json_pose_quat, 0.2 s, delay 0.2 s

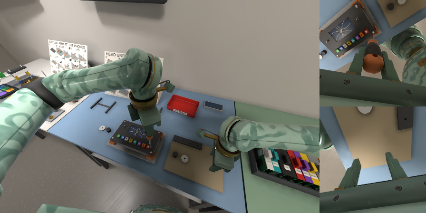R 317 -185 96, -1 0 -100, 97 -25 -1, 52. L 352 68 240, 0 0 -100, -87 -49 0, 31. Base. Camera 141 8 569, 69 7 -72, 10 -100 0
{"right": {"position": [0.317, -0.185, 0.096], "rotation": [0.001, -0.791, -0.612, 0.005], "gripper": 0.052}, "left": {"position": [0.352, 0.068, 0.240], "rotation": [0.001, 0.863, -0.506, 0.000], "gripper": 0.031}, "base": [0.000, 0.000, 0.000]}

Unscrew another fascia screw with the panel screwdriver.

{"right": {"rotation": [0.001, -0.791, -0.612, 0.004]}, "left": {"position": [0.347, 0.071, 0.219], "rotation": [0.001, 0.573, -0.819, 0.000], "gripper": 0.000}}
